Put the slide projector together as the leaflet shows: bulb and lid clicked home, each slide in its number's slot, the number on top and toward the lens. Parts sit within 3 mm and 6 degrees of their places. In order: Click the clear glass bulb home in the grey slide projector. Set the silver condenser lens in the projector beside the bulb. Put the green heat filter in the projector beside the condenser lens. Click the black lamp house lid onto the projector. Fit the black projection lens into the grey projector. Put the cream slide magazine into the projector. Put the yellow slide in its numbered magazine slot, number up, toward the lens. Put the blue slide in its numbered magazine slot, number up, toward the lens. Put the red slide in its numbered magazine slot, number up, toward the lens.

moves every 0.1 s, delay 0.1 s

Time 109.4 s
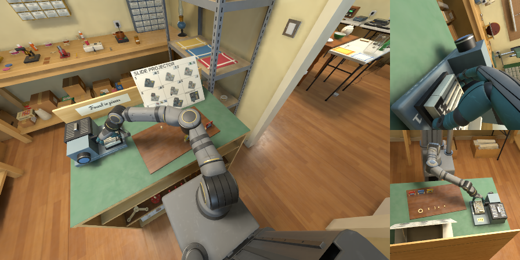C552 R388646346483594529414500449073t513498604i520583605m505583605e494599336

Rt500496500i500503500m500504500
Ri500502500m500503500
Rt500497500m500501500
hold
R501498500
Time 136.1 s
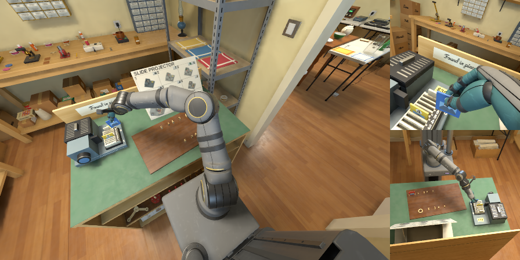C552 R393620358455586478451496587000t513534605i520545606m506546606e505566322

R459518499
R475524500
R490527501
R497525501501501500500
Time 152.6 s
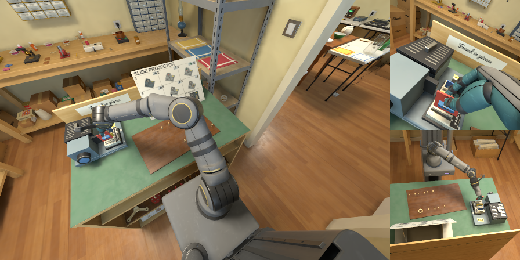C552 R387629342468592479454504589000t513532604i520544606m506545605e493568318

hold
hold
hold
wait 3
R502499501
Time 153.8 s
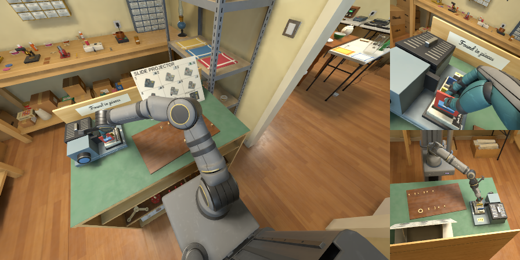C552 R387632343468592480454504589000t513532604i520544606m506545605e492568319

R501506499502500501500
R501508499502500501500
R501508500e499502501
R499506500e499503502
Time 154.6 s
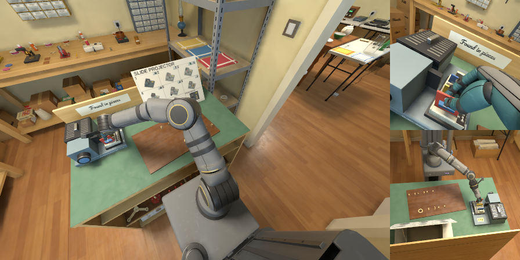C552 R387635342465592481454501589000t513532604i520544606m506545605e491569318

R504502503496500507500
R504503502497500505500
R503504502
R502503501
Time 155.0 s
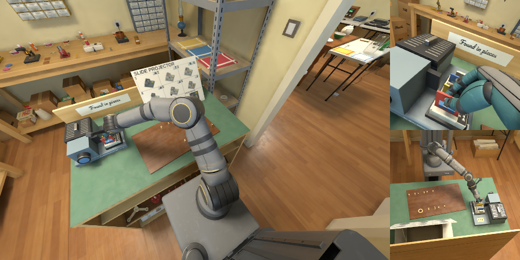C552 R387636342459588477454501589000t513532604i520544606m506545605e494568319

hold
hold
hold
R501505500
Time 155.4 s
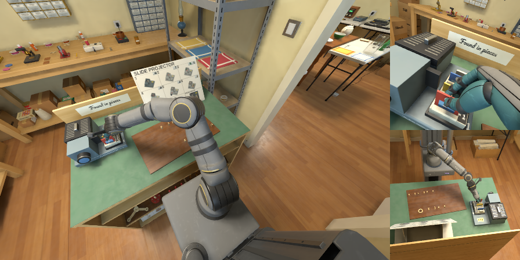C552 R388637343459588477454502589000t513532604i520544606m506545605e494568319

R501509500
R501511500
R501508501
R501505501
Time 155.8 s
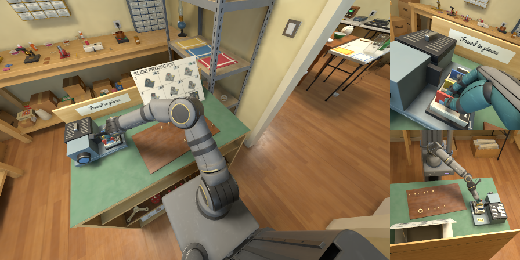C552 R388640342459588477454502589000t513532604i520544606m506545605e493569319

hold
hold
hold
hold
hold
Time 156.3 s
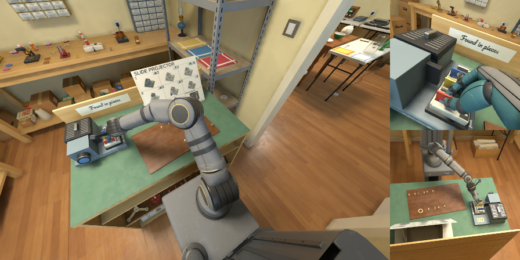C552 R388641343459588477454502589000t513532604i520544606m506545605e493569319

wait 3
Rt501504499i499498500m500499500
Rt500501500i500499500m500499500
Rt500499500i500501500m500501500
R500500500t500498500i501504500m500502499
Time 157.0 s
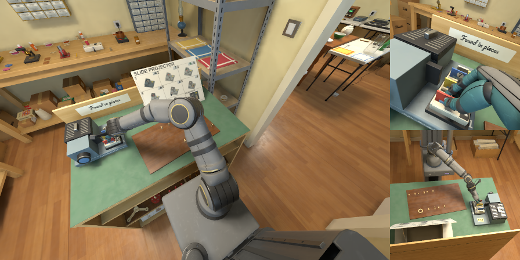C552 R388641343459588477454502589001t513532605i520544606m506545606e493569319

Rt500498500i500503500m500503500
Rt500498500i499501499m500503500
Rt500496499i500509499m500505500
Rt500496500i501512499
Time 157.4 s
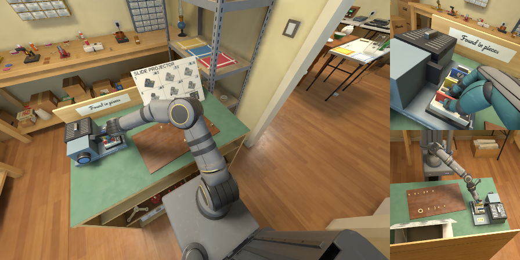C552 R388641342459588477454502589004t513529605i519543606m506548605e493569319

Rt500498500i501511499
Ri500504499m499501500
R502495501i500499500
R505487502
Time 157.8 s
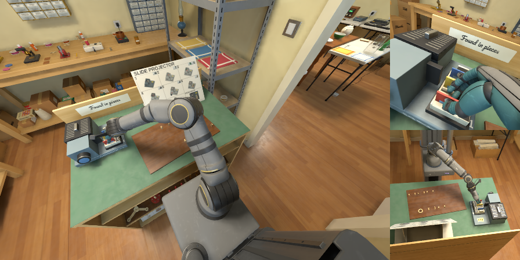C552 R388641342459588477454502589014t513526604i520554605m506552605e492569319

R508477504
R511469506
R512461507t500494500i500506500m500507500
R512455507t500488500i500512500m500512500e521490499
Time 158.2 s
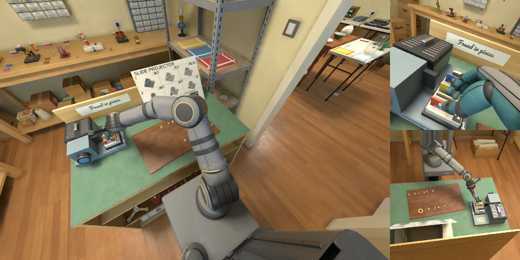C552 R390633344459588477454502589013t513526604i520552605m505552605e496567319

R511451506t500484500i500516500m500517500e520491499
R510449505t500486500i500513500m500513500e518493499
R508453505
R507460504
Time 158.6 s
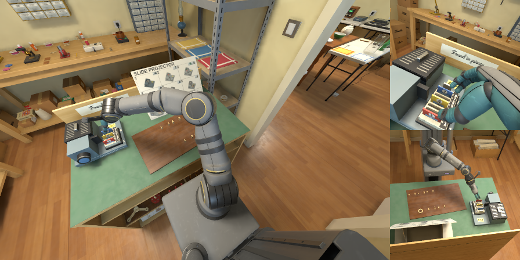C552 R394617346459588477454502589045t513511605i520568605m505569605e502563318

R505472503
hold
hold
hold
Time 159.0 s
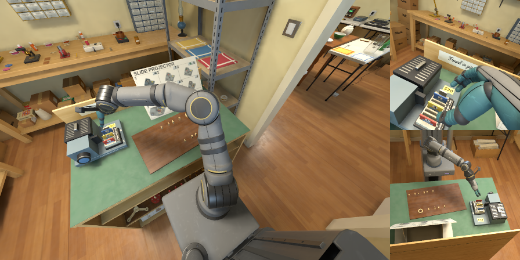C552 R395608346459588477454502589050t513508605i520570605m505570605e505562317

hold
hold
hold
hold
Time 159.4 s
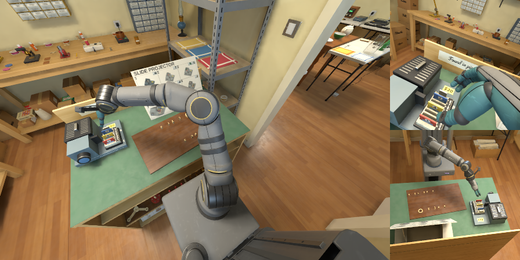C552 R395608346459588477454502589050t513508605i520570605m505570605e505562317

hold
hold
hold
hold
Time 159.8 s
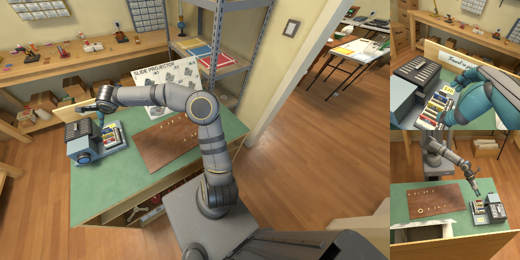C552 R395608346459588477454502589050t513508605i520570605m505570605e505562317

done
